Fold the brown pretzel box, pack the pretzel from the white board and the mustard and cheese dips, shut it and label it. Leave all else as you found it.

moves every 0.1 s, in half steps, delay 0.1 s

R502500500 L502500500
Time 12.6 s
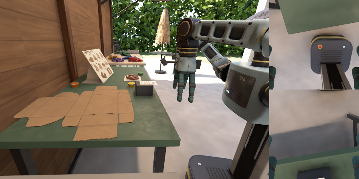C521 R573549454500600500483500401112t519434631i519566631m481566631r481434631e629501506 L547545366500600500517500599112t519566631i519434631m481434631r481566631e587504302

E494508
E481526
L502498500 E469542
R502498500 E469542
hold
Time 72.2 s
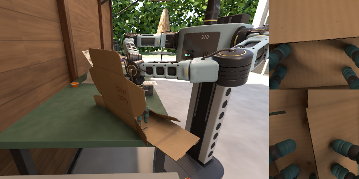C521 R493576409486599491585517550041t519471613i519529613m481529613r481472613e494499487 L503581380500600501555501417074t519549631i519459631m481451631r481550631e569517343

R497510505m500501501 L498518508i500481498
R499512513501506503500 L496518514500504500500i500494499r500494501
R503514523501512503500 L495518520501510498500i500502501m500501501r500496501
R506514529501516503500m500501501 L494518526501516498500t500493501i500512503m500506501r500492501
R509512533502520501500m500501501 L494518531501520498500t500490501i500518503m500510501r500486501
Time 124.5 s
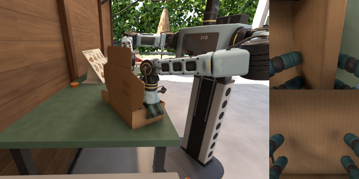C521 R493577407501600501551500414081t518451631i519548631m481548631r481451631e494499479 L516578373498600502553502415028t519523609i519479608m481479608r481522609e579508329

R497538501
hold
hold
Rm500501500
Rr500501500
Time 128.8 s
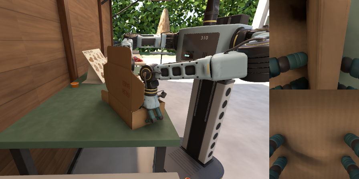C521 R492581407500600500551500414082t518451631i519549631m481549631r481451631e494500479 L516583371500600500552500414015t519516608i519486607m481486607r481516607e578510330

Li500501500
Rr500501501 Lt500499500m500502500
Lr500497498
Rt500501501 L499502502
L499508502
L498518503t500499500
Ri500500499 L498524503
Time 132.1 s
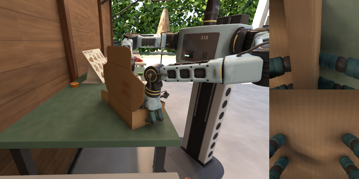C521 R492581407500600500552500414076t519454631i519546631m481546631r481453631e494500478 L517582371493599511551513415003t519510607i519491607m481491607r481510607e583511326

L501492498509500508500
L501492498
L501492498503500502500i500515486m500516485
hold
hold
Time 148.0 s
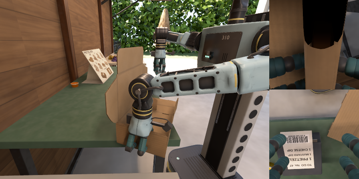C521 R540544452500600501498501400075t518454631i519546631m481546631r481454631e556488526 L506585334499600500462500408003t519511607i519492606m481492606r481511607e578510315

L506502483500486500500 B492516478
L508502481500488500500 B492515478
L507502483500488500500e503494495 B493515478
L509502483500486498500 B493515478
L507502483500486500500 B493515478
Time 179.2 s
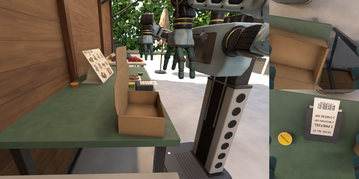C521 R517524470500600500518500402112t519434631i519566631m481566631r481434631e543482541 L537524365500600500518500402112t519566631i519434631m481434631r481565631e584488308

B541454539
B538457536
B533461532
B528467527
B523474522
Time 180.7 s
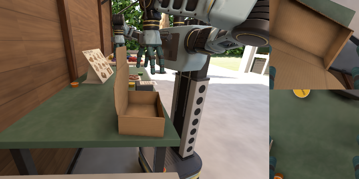C521 R475524477500600500537500407112t519434631i519566631m481566631r481434631e487482551 L515524377500600500536500407112t519566631i519434631m481434631r481565631e572488330

hold
hold
hold
R453518510499508508500t500513500i500488500m500487500r500512500
R405538519497518514500
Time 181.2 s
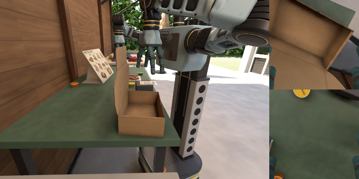C521 R474524477499600500536501407112t519436631i519564631m481565631r481436631e487482551 L515524377500600500536500407112t519566631i519434631m481434631r481565631e572488330

R367554528496524520500t500512500i500488500m500488500r500511500
R350560532498528523500t500504500i500495500m500496500r500508500
R345562534497528525500t500504500i500496500m500495500r500504500
R343562533498528527500i500496500r500504500e488516491
R343562533498528527500t500503500i500496500m500495500e483512483
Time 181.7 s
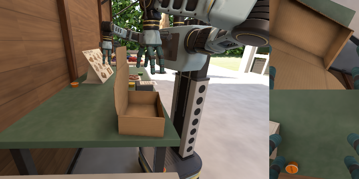C521 R446536482486599499519502402087t519449631i519552631m481552631r481449632e486487551 L515524377500600500536500407112t519566631i519434631m481434631r481565631e572488330

R343562533498528527500t500501500i500498500m500498500e479512477
R343564533496528526500t500504500i500495500m500494500r500504500e475516471
R343564533496528526500t500500499i500499500m500501500r500500499e470520462
R341562533497528529500t500499500m500501500e465520452
R350560532498528527500t500498500i500502500e463520445
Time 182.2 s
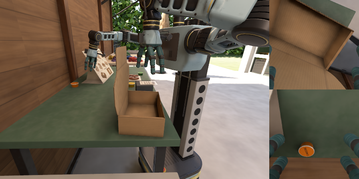C521 R414548488472596501500501400081t519451631i519548631m481549631r481451631e480490544 L515524377500600500536500407112t519566631i519434631m481434631r481565631e572488330

R392542524498520521500m500501500r500499500
R438524515
hold
R492500503500502506500
hold
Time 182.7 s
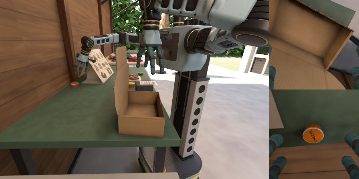C521 R400554491464593503491500400084t519450631i519550631m481550631r481450631e477492539 L515524377500600500536500407112t519566631i519434631m481434631r481565631e572488330

hold
R473526502
R448554508
R427578512
R421586514
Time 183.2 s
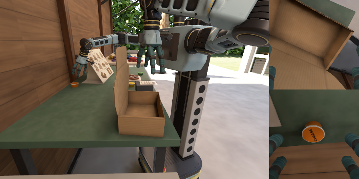C521 R395558491463593504491500400084t519450631i519550631m481550631r481450631e476494537 L515524377500600500536500407112t519566631i519434631m481434631r481565631e572488330

R440586511
R463580507
R483576504
R495570502
R499552502
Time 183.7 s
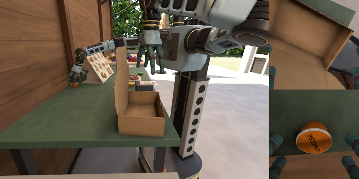C521 R385575493464593504491500400084t519450631i519550631m481550631r481450631e471503525 L515524377500600500536500407112t519566631i519434631m481434631r481565631e572488330

hold
hold
hold
hold
hold
hold
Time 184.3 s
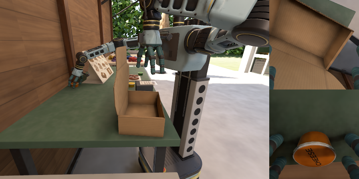C521 R385580493463593504491500400084t519450631i519550631m481550631r481450631e471506523 L515524377500600500536500407112t519566631i519434631m481434631r481565631e572488330

hold
R505498504
hold
hold
R503498503
R504498501
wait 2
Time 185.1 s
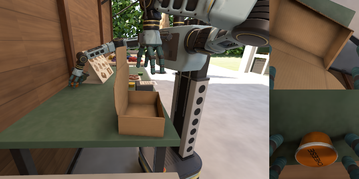C521 R385580493463593504491500400084t519450631i519550631m481550631r481450631e471506524 L515524377500600500536500407112t519566631i519434631m481434631r481565631e572488330

Rt500502500m500499500r500502500
Rt500505500i500496500m500495500r500505500
Rt500505500
Rt500505500i500496500m500495500r500505500
Rt500505500i500496500m500495500r500505500
Rt500505500i500496500m500495500r500505500
Rt500505500i500496500m500495500r500505500
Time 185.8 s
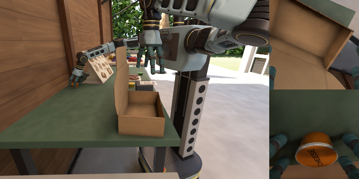C521 R385580493463593504491500400074t519456631i519546631m481544631r481455631e471506524 L515524377500600500536500407112t519566631i519434631m481434631r481565631e572488330

Rt500505500i500496500m500495500r500505500
Rt500505500i500496500m500495500r500505500
Rt500505500i500496500m500495500r500505500
Rt500505500i500496500m500495500r500505500
Rt500505500i500495500m500495500r500505500
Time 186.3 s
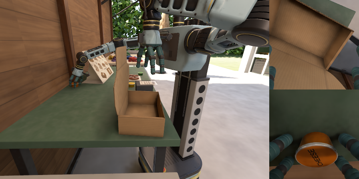C521 R385580493463593504491500400061t519464631i519541631m481538631r481462631e471506524 L515524377500600500536500407112t519566631i519434631m481434631r481565631e572488330

Rt500505500i500495500m500495500r500505500
Rt500505500i500495500m500495500r500505500
Rt500505500i500495500m500495500r500505500
Rt500505500i500495500m500495500r500505500
Rt500505500i500495500m500499500r500500501
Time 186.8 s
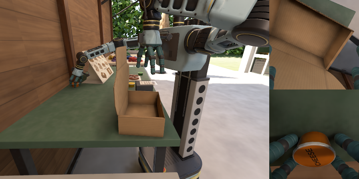C521 R385580493463593504491500400048t519471631i519535631m481532631r481468631e471506524 L515524377500600500536500407112t519566631i519434631m481434631r481565631e572488330

Rt500505500i500495500m500501500r500499500
Rt500499500i500495500
Ri500495500
Ri500494500
Ri500494500
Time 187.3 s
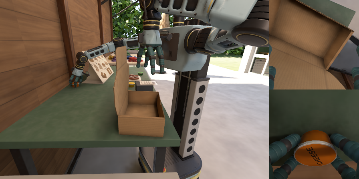C521 R385580493463593504491500400040t519473631i519529631m481532631r481469631e471506524 L515524377500600500536500407112t519566631i519434631m481434631r481565631e572488330

Ri500494500
Rt500502499i500497499m500497499r500503499
Rt500506499i500492498m500492499r500509499
Rt500509498i500488496m500487497r500514497
Rt500509498i500486495m500487497r500514497
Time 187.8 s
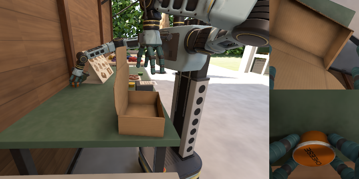C521 R385580493463593503491500400036t519474631i519526631m481530631r481470631e471506524 L515524377500600500536500407112t519566631i519434631m481434631r481565631e572488330

Rt500506499i500488497m500490498r500510498
Rt500505499i500490498m500493499r500507499
Ri500491498
hold
R502498501
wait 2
R502476501
R502440501e499468508
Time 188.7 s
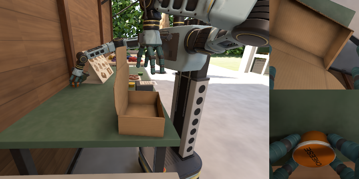C521 R385580493463593504491500400035t519474631i519525631m481529631r481471631e471506524 L515524377500600500536500407112t519566631i519434631m481434631r481565631e572488330

R502406501
R504386501
R525386490500494500500i500489497m500492498r500509498
R560394474500484500500t500507499i500488497m500490498r500511498
R591404458500476500500t500507498i500486496m500489497r500512497
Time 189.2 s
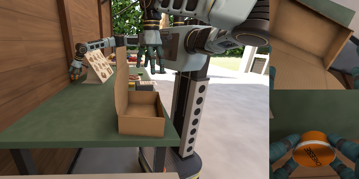C521 R387562493463593503492500400034t519474631i519525631m481528631r481471631e472498528 L515524377500600500536500407112t519566631i519434631m481434631r481565631e572488330

R609408450500472500500m500489498
R617412447501470498500e533462558
R620412446501470498500e532464549
R622416447501470498500
R625420450501472498500
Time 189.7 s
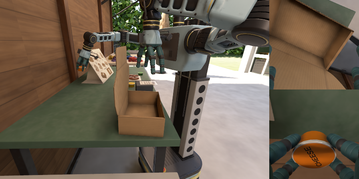C521 R407544483462592496511500401034t519475630i519525631m481527630r481472630e479490541 L515524377500600500536500407112t519566631i519434631m481434631r481565631e572488330

R631428455499474497500
R637436461499476497500
R643444468501480498500
R646448473501482498500e526482527
R649452474501482498500
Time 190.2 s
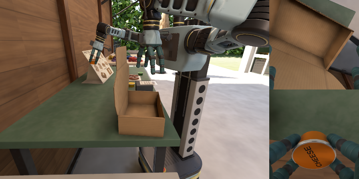C521 R433531474463592490527500404034t519475630i519525631m481527630r481472630e484487549 L515524377500600500536500407112t519566631i519434631m481434631r481565631e572488330

R649454476501482498500
R621464481501486496500
R577478489
hold
hold
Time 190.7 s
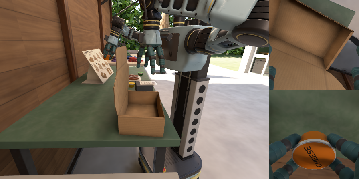C521 R456524470464592487535500407034t519475630i519525631m481527630r481473630e488484552 L515524377500600500536500407112t519566631i519434631m481434631r481565631e572488330

Rt499506499i500489497m500494499r500508499
Rt499505499i500491497m500496499r500505499
Ri500491498
Rt500505499 B497503497
B491511488
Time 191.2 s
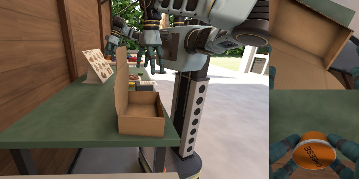C521 R457524470465593487536500407034t518474630i519525631m481528631r481472630e488483552 L515524377500600500536500407112t519566631i519434631m481434631r481565631e572488330

B483522477
B475532467
B469540459
B465545453
B463548450
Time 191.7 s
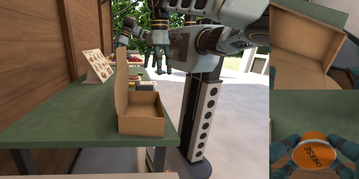C521 R476523473464593491525500403035t519474630i519525631m481528630r481472630e511483551 L523523374500600500526500403112t519566631i519434631m481434631r481565631e575488322

B463549449
B465546452
B469541457
B474533465
B481523475
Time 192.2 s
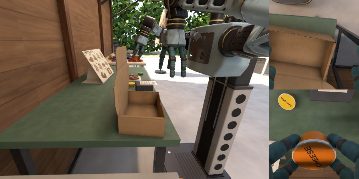C521 R508523473463593498507500400035t519474630i519525631m481527630r481472630e561483542 L535524367500600500507500400112t519566631i519434631m481434631r481565631e575488306

B490512487
hold
hold
hold
hold
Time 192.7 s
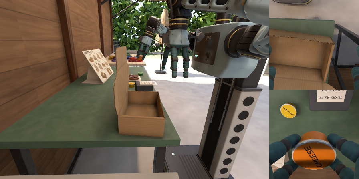C521 R511524473463593498504500400035t519474630i519525631m481527630r481472630e566483541 L536524367500600500505500400112t519566631i519434631m481434631r481565631e575488304

R508496496
hold
hold
hold
hold
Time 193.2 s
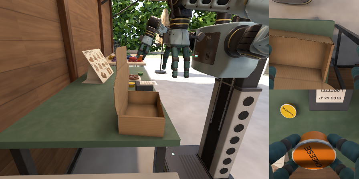C521 R511524473463593499504500400035t519474630i519525631m481527630r481472630e566483541 L536524366500600500505500400112t519566631i519434631m481434631r481565631e576488304

hold
R496518452500502500500 L501498478t500494500i500506500m500506500r500494500
R490540403500506500500 L498500456t500488500i500512500m500512500r500488500
R484558363500508498500 L495500438t500488500
R483564345500508498500t500506499i501489497m501493498r501507499e384474378 L495500432t500489499i500510499m500511499r500489499
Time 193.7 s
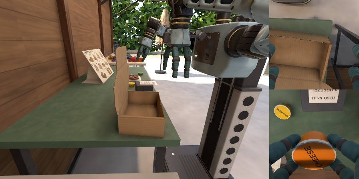C521 R510527465463593499502500400035t519474630i519525631m481527630r481472630e561482537 L536524363500600500505500400101t519558631i519441632m481441632r481558632e577489303

R483566341498508500500t500507499i501487497m501491498r501508499e390484363 L498500450t500489499i500510499m500511499r500489499
R485566341498508500500t500508498i501486496m501490498r501510498e403492353 L501498472t500489500i500510500m500511500r500489500
R487566341498508500500 Lt500487500i500511500m500512500r500488500
R485566341498508500500m501491498 Lt500487500i500512500m500512500r500487500
R485568341498508500500i501487496m501492498 Lt500489500i500511500m500512500r500488500
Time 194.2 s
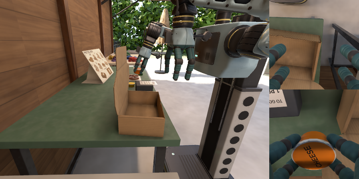C521 R506540434465594503496501400034t519475630i519525631m481526630r481473630e540479511 L535524355500600500505500400069t519541631i519455631m481457631r481543631e584491300

R485568341496506500500 Lt500495500i500511500m500510500r500495500
R487572349496506502500e477542347 Lt500496500i500505500m500505500r500495500
R488580365496506502500 Lt500498500i500505500m500504500r500496500
R492592404 Lt500497500m500504500r500495500
R497606444 Lt500492499i500511498m500512498r500488498
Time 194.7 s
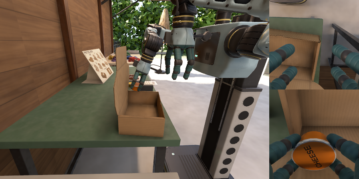C521 R503555405466594504491501400034t519475630i519525631m481526630r481473630e532486479 L535524355500600500505500400049t519532631i519466631m481467631r481533631e583491300

R499610476 Lt500500501i500502500m500501500r500499500
R500606494 Lt500502500
R502590500e501546484
R502570502e503532486
R502544502e500518490
